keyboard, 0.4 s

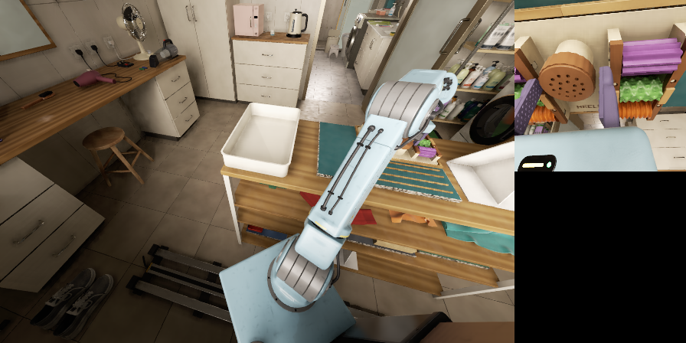R 540 419 535, 0 100 0, -99 0 12, 70. Base. Camera 492, 0 75 66, 100 0 0

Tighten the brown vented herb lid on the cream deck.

> d8 s24 q46
